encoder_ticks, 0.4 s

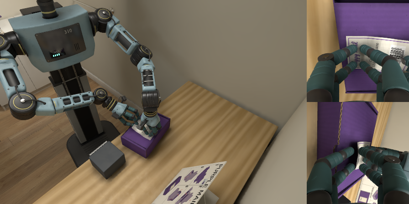R joints 61 10 -102 92 3 -51 80, 484 140 103, 66 49 -57, 45 34 82, 7, tips 18 -14 130, 19 9 129, -19 10 129, -19 -14 131. L joints 57 21 -59 62 55 -90 52, 570 167 88, 0 0 -100, -94 -33 0, 3, tips 19 11 131, 19 -9 131, -19 -9 131, -19 11 131. Torso joints 768. Base. Camera 1038 -173 865, -56 43 -70, 61 79 0
2741,2166,887,3095,2081,1468,2958,7,18,-14,130,19,9,129,-19,10,129,-19,-14,131,2699,2285,1375,2753,2673,1028,2641,3,19,11,131,19,-9,131,-19,-9,131,-19,11,131,768,0,0,2048

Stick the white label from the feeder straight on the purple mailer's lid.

2717,2156,896,3123,2060,1382,2987,20,18,-19,132,19,18,132,-19,18,131,-19,-20,131,2695,2277,1372,2727,2670,1046,2629,11,19,12,132,19,-15,134,-19,-16,134,-19,9,131,768,0,0,2048
